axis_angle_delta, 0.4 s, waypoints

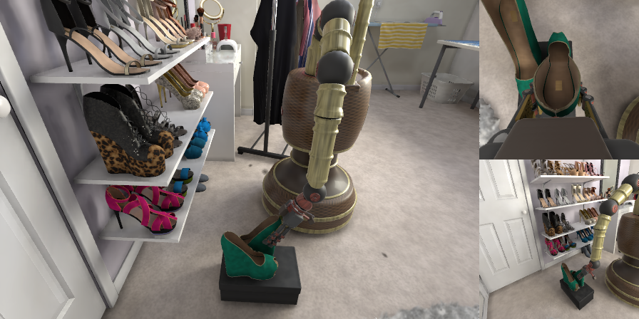R 265 501 236, 54 1 -84, 2 -100 0, 51. Camera 350 1226 1039, 4 -85 -52, -100 -5 0

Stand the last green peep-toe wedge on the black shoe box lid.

position: -0.1 0.0 -0.3; rotation: 0.20 -0.97 0.11 0.4; gripper: 4.2
